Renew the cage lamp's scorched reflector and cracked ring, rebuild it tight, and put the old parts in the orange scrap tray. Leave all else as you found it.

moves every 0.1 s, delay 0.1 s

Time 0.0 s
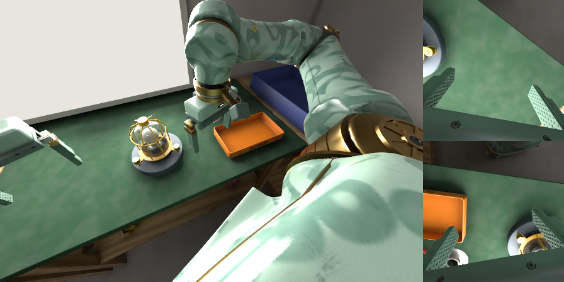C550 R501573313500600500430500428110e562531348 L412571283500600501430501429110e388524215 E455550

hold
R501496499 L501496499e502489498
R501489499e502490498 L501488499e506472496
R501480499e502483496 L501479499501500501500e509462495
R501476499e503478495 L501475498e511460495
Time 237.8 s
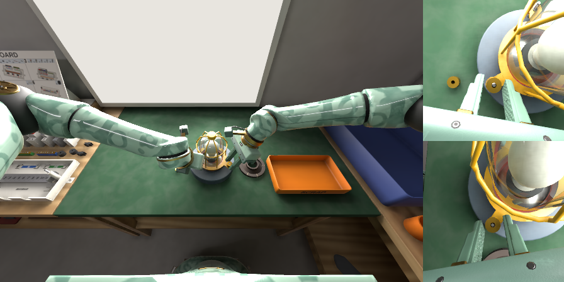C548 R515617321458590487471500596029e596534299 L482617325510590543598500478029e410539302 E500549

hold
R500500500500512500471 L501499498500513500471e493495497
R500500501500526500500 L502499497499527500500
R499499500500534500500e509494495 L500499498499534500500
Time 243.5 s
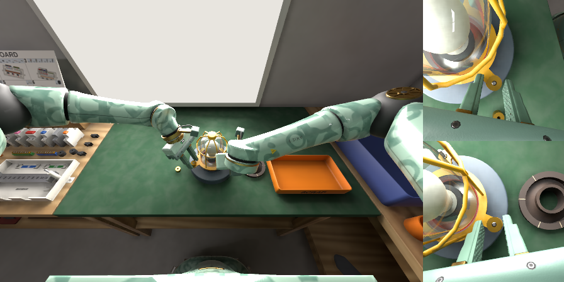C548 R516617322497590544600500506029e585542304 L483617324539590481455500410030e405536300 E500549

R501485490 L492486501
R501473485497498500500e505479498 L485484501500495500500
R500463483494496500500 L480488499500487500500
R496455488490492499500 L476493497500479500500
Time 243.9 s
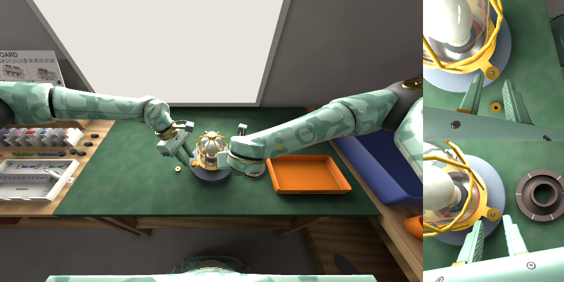C548 R517609317496591541600500509029e586537303 L478612324540590483461500408030e402533298 E500549

R490452497486488497535 L474500496500473500500
R484452509483486496500 L475506498500469500500
R479457520482485495500 L478512498500469500505
R476465528483486496500 L484518500500470500500
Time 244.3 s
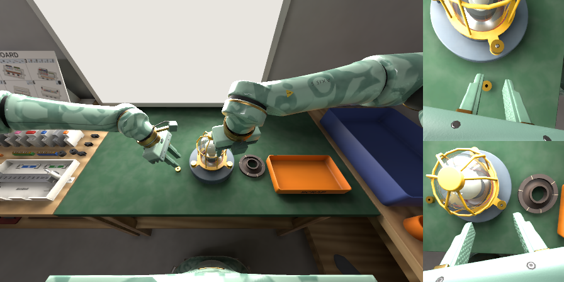C548 R512589318496598520596499527064e586525302 L467613323543590501502501400031e389531289 E500549

R475475532486488496500 L491524502500471500500e492517494
R480490528491491496500 L498523503500478500500e497522499
R487502521496495498500 L502518503500486500500
R494507512499498499500 L504511502500492500500
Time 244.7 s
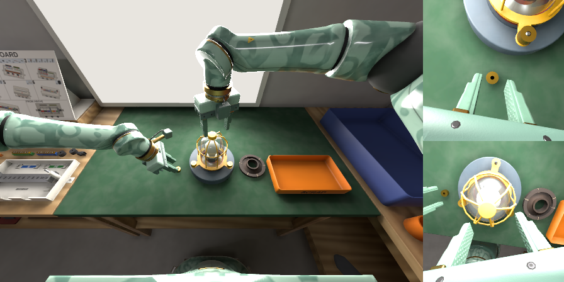C548 R501581331500600500590500543064e569519305 L464623324540590518540500408035e386538286 E500549

hold
hold
hold
R500501500500499500500 L500501500
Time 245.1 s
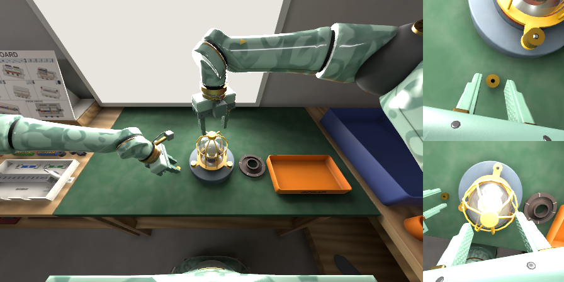C548 R501582332500600500590500543064e567520305 L465624325540590519542500409035e386539287 E500549

R500509500500496500500 L500506500
R500517499500494500500 L500510499
R500521499500496500500 L501511500
R500520500 L503510501
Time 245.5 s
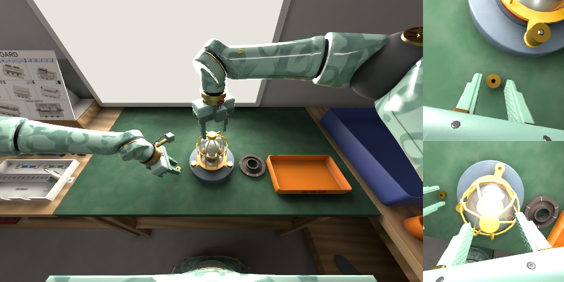C548 R501588332500600500587500549064e567523306 L465628325540590519542500409035e387542288 E500549

R500512500
R501503499500500500474 L501501500500500500465
R500499499500498500500
R500499499500497500500
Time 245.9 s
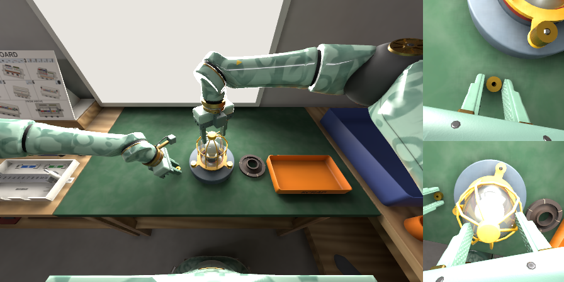C548 R501591333500600500587500549046e567525306 L466630325540590519542500409019e388543288 E500549

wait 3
R500500500
R500500500500497501504
hold
hold
R499500500500488500500
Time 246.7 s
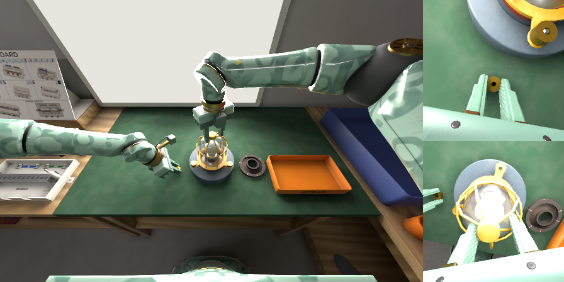C548 R501591333501600500587500549045e567525306 L466630325540590519542500409019e388543288 E500549

R499500501500477500500
R498500501500468500500
R498500501500463500500
R497500500500460500500
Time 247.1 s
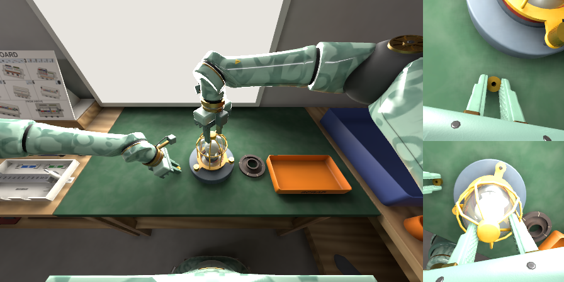C548 R500591333501600500566500575045e566524306 L466630325540590519542500409019e388543288 E500549

R497500500500458500500
R496499500500457500500
R496499500500457500500
R496499499500457499500
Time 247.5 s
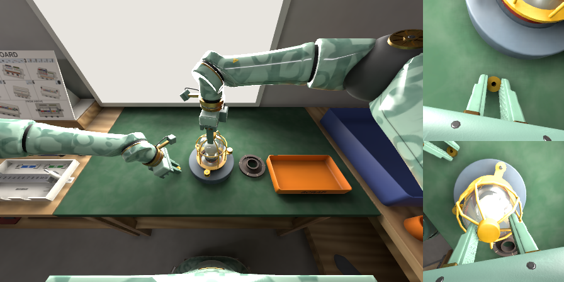C548 R499591334500600500512500599045e565523306 L466629325540590519542500409019e388543288 E500549

R497499499500457499500
R497499498499458499500
R497499498499458499500
R497499498499459499500
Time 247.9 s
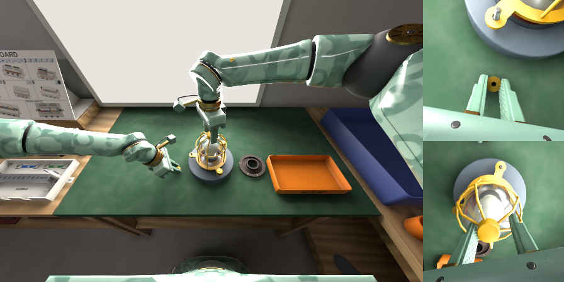C548 R498591333500600500452500588045e563521306 L466630325540590519542500409019e388543288 E500549

R498499497499462499500
R499499497499468499500
R500499498500474499500
R500499498500484499500
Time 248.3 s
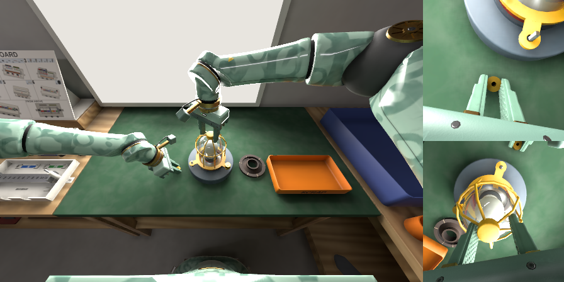C548 R497591333499600500416499554045e562520306 L466630325540590519542500409019e388543288 E500549

R500499499500493499520
hold
hold
hold
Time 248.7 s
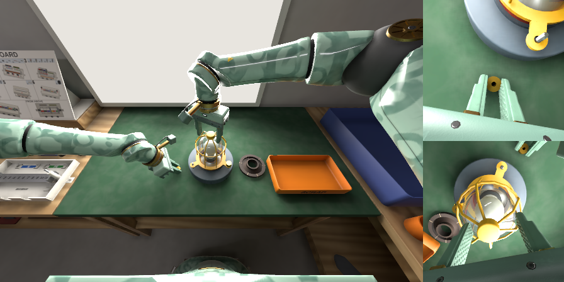C548 R497591333500600500411500546065e562520306 L466630325540590519542500409019e388543288 E500549

hold
hold
R500487499 L500491499500497500500
R502474499500501500500 L502482499500493500500
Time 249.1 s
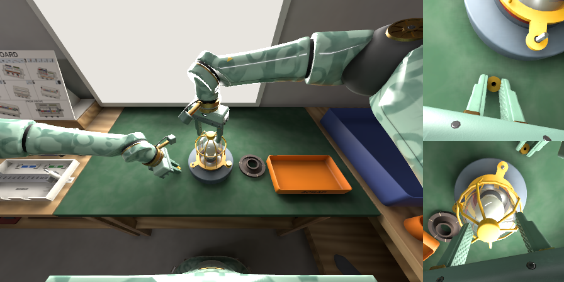C548 R497591333500600500411500545065e562520305 L466629325540590519543500410019e388543288 E500549

R508470498500506500500 L505477497500486500500
R516474498500512500496 L508475496500478500500
R527488497500520500500 L512477495500472500500
R536504496499527500500 L514481493500470500500e515498512
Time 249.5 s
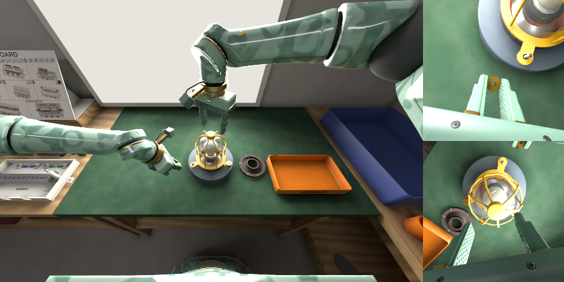C548 R504579332500600500421500561061e569513303 L469618324532590530569500428019e388541288 E500549

R537513496499532500500 L515483492500469501500
R533517496500535500500 L516484492500468500500
R529518496500535500500 L517488490500470500500
R526519497500535500500 L518491490500474500500
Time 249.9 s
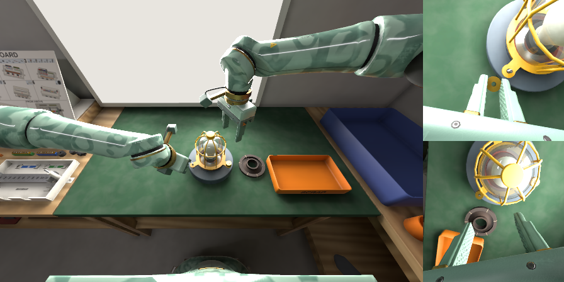C548 R517585331500600500455500589061e579515302 L475612320517590540593500462019e395540294 E500549

R525520497500535500500 L517497494500481501500
R524520497501535500500 L513503497500489501500
R522522497501535500500 L506504499500495500500
R521524497500535500500
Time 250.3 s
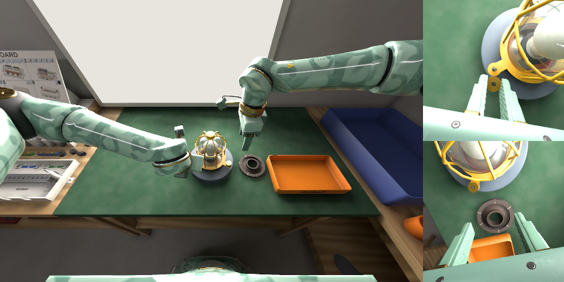C548 R528594330500600500507500600061e589521300 L481612318506590543599500486019e408541301 E500549

R521526497500535500500
R521529497500534500500
R520533497501532500500
R517536498501528500500
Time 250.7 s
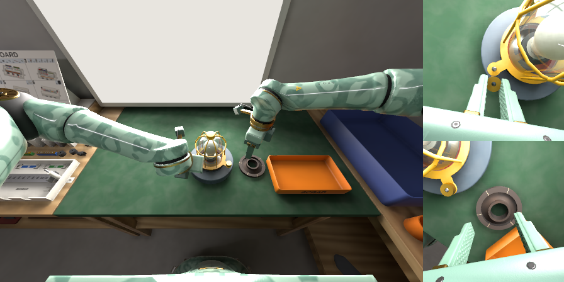C548 R537607329500600500556500583061e597529298 L481612318506590543599500487019e409541301 E500549

R511531498500519500500
R505523499500512500500
R501511500
R500503499
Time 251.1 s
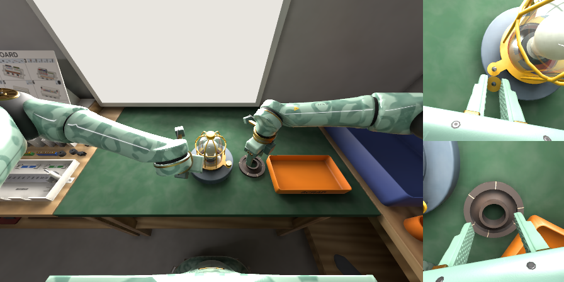C548 R541619329500600499576500565061e600538297 L481612318506590543599500486019e409541301 E500549

hold
hold
L501500507
L502500513
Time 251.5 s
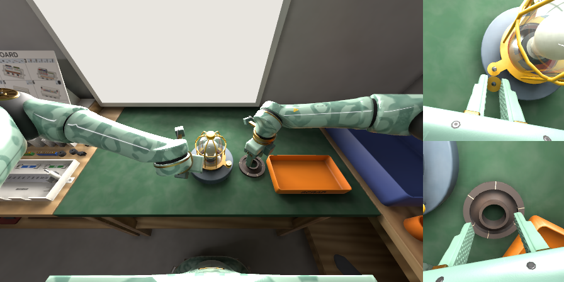C548 R541619329500600500576500565061e600539297 L481612320506590543599500486019e409541301 E500549

L502501512500499500500
L501502509
L500504505501500500500
L500505501
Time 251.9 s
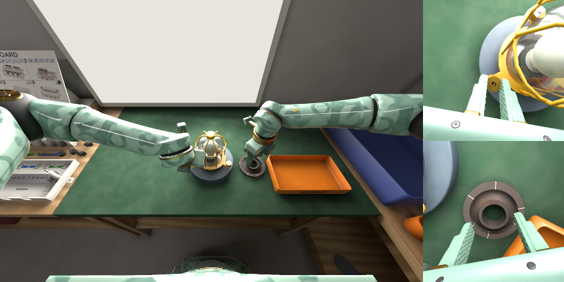C548 R541619329500600500576500565061e600539297 L482613324505590543599500487019e410543302 E500549

L500503499
hold
hold
L500504499e501498501
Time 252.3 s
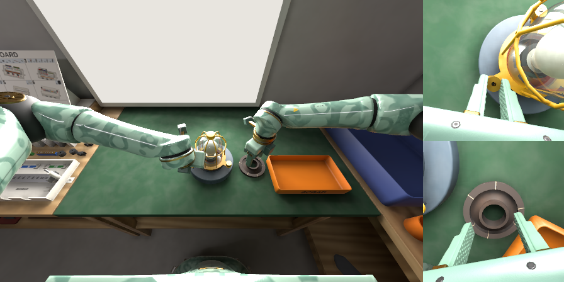C548 R541619329500600500576500565061e600539297 L482614324506590544599500487019e410543302 E500549

L500508499500502500500e500502500
L500504500500513500500e490502496
L500500500500526500500e480498491
L500500500500535500500
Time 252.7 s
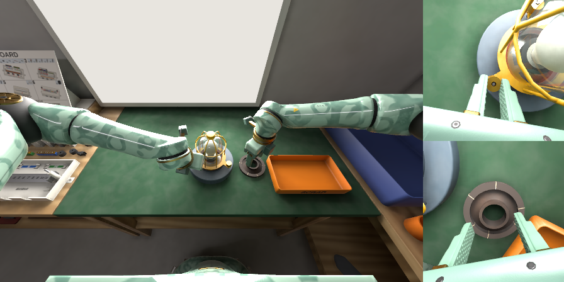C548 R541619329500600500576500565061e600539297 L482616324514590542595500468019e406543300 E500549

L500500499499541500500
L500500499499543500500
L500500499500544500500e488485493
L500500499500544500500
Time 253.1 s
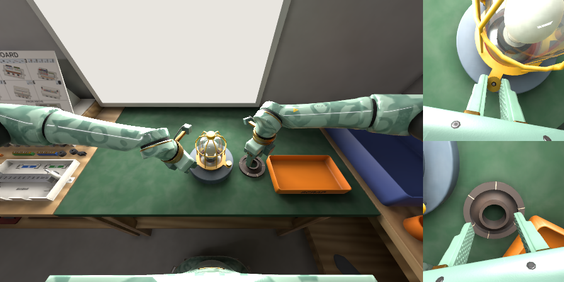C548 R541620329500600500576500565061e600539297 L482616324534590527562500422019e398541296 E500549

L500500499500541500500
L500500500501541500500
L500500500501542500500
L500500500501538500500
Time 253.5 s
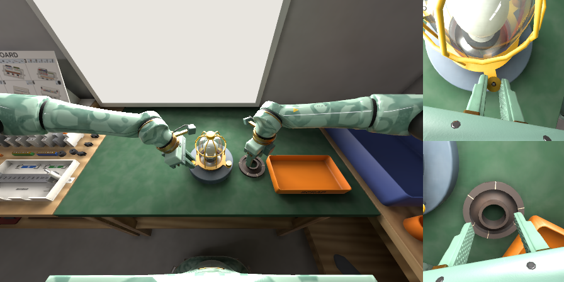C548 R541620329500600500576500565061e600539297 L482616323544590501503499400019e398536296 E500549

L500500500501532500500
L500500500501520500500
L500500500501508500510
hold
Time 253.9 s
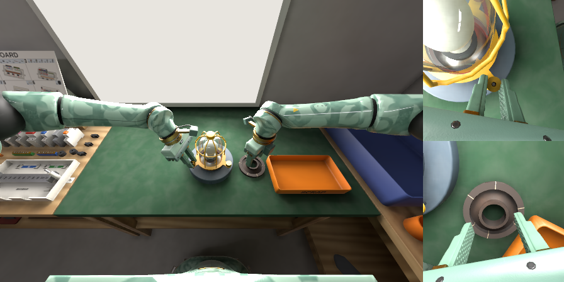C548 R541620329500600500576500565061e600539297 L482616323541590484464500407019e402538298 E500549

hold
hold
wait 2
L500499500500487500500
L500498500500473500500
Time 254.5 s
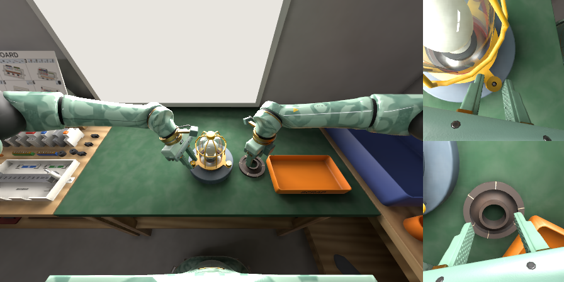C548 R541620329500600500576500565061e600539297 L482616323541590484463500407029e402538298 E500549

L500498499500465500500
L500499499500461500500e490497494
L500500500500458500500
L500500500500457500500
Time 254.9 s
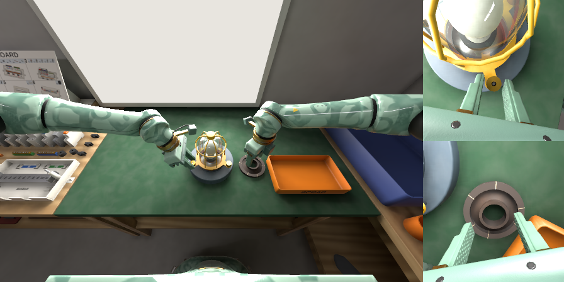C548 R541619329500600500576500565061e600539297 L482616324543590506512500401029e398536296 E500549

L500500500500457500500
L500500501500456500500
L500500501501456500500
L500499501501456500500
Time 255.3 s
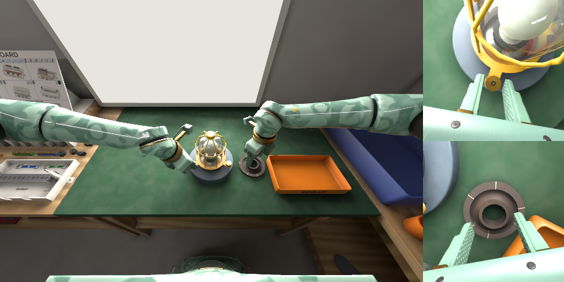C548 R541619329500600500576500565061e600539297 L482616324528590533576500434029e401541297 E500549

L500499501501460500500e526504513
L500500500501467500471
L500499500500489500500
L500499500500515500500
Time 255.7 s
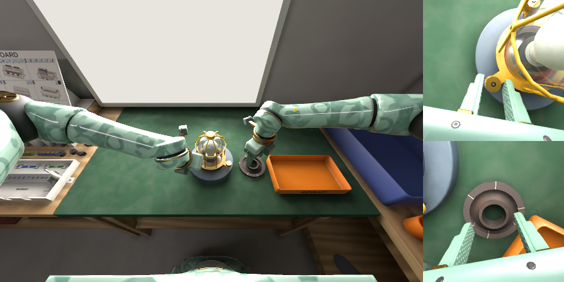C548 R541619329500600500576500565061e600539297 L482616324509590543598500479024e409542301 E500549

L500499500500533500500
L500499499500541500500
L500499499500543500500e480488489
L500499499500544500500
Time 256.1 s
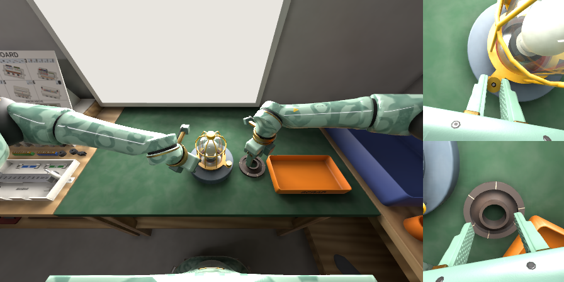C548 R541619329500600500576500565061e600539297 L482616324525590536582500443019e401542297 E500549

L500499499500543500500
L500499499500543500500
L499499499501542500500
L499499499501540500500
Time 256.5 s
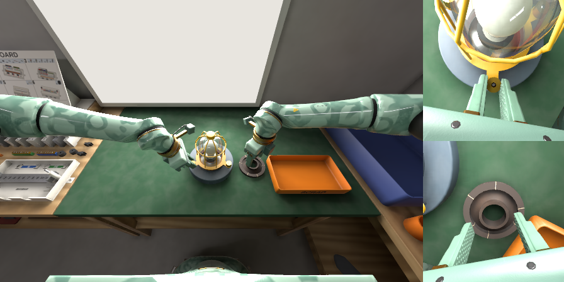C548 R541619329500600500576500565061e600539297 L482616323542590512529499404019e398536295 E500549

L499498499501538500500
L500498500500534499500
L500498500
L500498500501492499500
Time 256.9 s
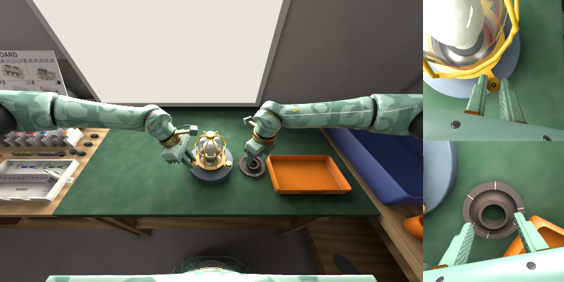C548 R541619329500600500576500565061e600539297 L482616323542590488473499404019e401537298 E500549

L499498501501472500510
L499499501500463500500
L500499500500461500500e492496495
L500499500500460500500
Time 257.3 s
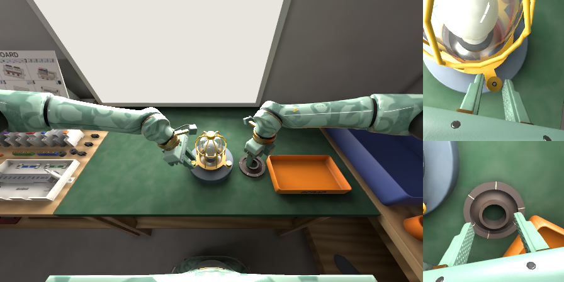C548 R541619329500600500576500565061e600539297 L482616324543590505511500401029e398535296 E500549

L500499500500459500500
L500500500500458500500
L500500501501456500500
L500499501501455500500
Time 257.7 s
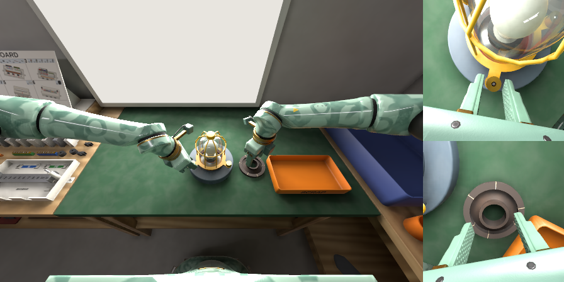C548 R541620329500600500576500565061e600539297 L482616324534590526561500421029e398537296 E500549

L500499501501457500500
L499500501501462500500e527503513
L499500500500473500471
L500499499500498501500
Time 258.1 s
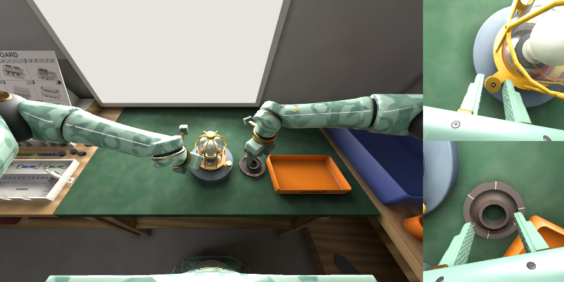C548 R541619329500600500576500565061e600539297 L482616324512590542596500473029e407541301 E500549

L500499499500521501500
L500499499500535500500
L500499499500542500500
L500499499500545500500e480488489
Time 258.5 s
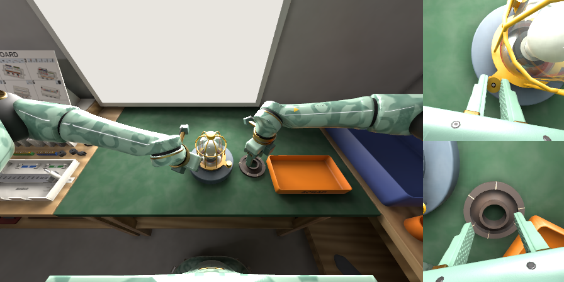C548 R541619329500600500576500565061e600538297 L482616324520590539588500453019e404540299 E500549

L500499498500544500500
L500499499500542500500
L499499499500540500500
L499499499500539500500
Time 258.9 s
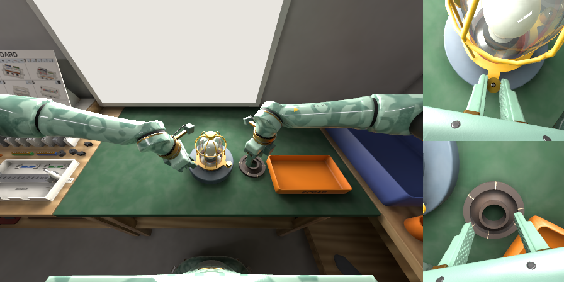C548 R541619328500600500576500565061e600538297 L482616323540590517540500408019e398535295 E500549

L499499499500540500500
L499499500500537500500
L499499500500532500500
L499499500501512499500
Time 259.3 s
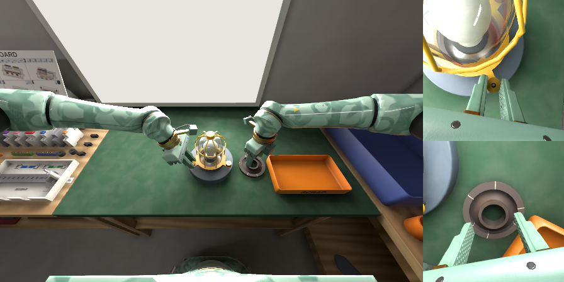C548 R541619328500600500576500565061e600538297 L482616323542590489477499403019e402536298 E500549

L499499501501487500510
L499499501501471500500
L499499501500463500500
L500499500500460500500e494495496
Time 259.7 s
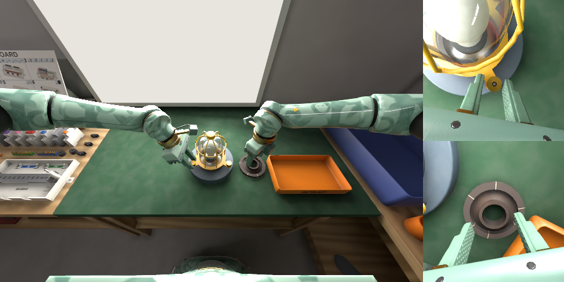C548 R541619328500600500576500565061e600538297 L482616323543590497492500400029e400535297 E500549

L500499500500460500500
L500499500500459500500
L500500500500457500500
L500500501501456500500
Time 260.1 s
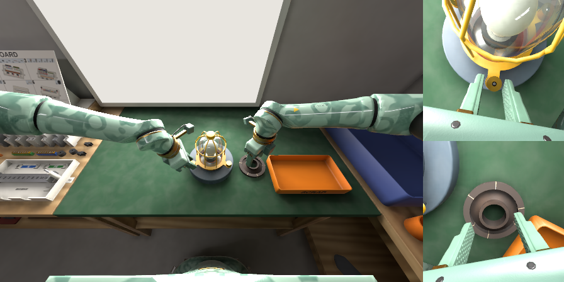C548 R541619328500600500576500565061e600538297 L482616323537590521550500414029e398535296 E500549

L500500501501455500500
L500499501501458500500e525507512
L500499501501463500500
L500499500501473500500
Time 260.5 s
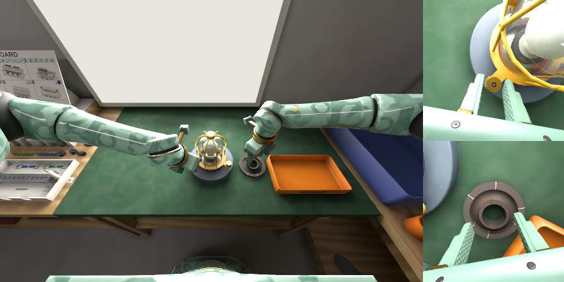C548 R541619329500600500576500565061e600539297 L482616324517590540593500463029e406540300 E500549

L500500499500486500500
hold
hold
L499500499500513501471
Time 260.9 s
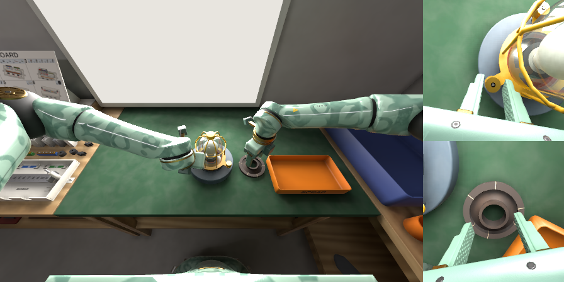C548 R541620329500600500576500565061e600539297 L482616324506590543599499487029e411541302 E500549

L499500499500527501500
L499500499500537500500e475492489
L500500499499542500500
L500500498499544500500
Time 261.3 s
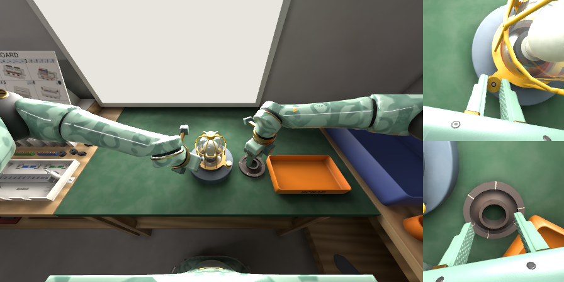C548 R541619329500600500576500565061e600539297 L482616324520590539589500454019e404539299 E500549

L500499498500543500500
L499499498500542500500
L499499499500541500500
L499499499500539500500
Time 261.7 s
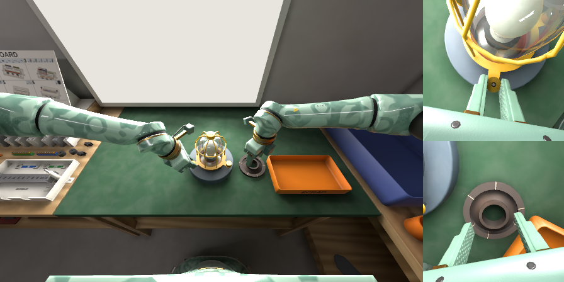C548 R541619328500600500576500565061e600539297 L482616323539590518542500409019e398534296 E500549

L499499499500538500500
L499499499500537500500
L500499499500533500500
hold
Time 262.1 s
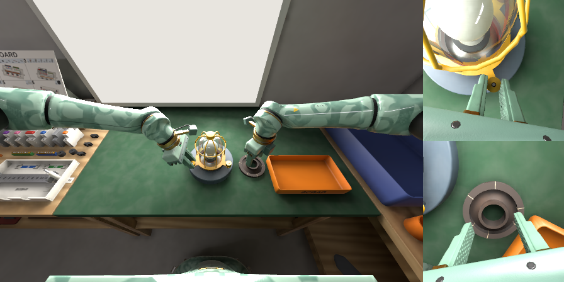C548 R541619328500600500576500565061e600538297 L482616323543590493485500401019e400535297 E500549

L500499500500492500500
L499499500500473500510
L499499500501465500500
L499499500501462500500
